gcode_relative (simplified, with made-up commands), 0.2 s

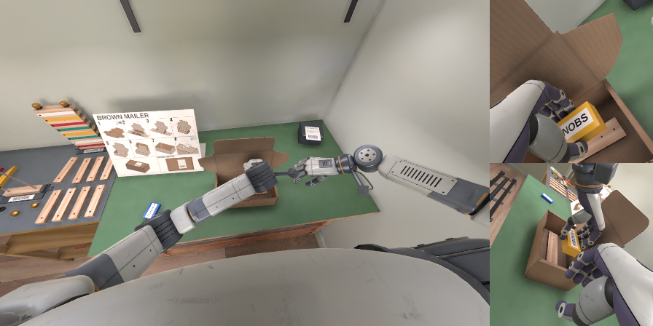R 395 -279 146, 8 24 -97, 32 91 26, 35, tips 15 22 125, 21 72 125, 4 72 125, -13 72 122, -27 74 109. L 449 -114 120, 0 0 -100, -100 7 0, 37, tips 15 -18 125, 21 -70 126, 4 -69 125, -13 -69 122, -27 -67 110. Base. Head -9 54. Camera 122 -11 704, 58 -9 -81, -15 -99 0

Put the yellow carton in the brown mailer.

T2 G91 G1 X0.1 Y-0.2 Z-17.3 A0.0 B0.0 C0.0 S21.9
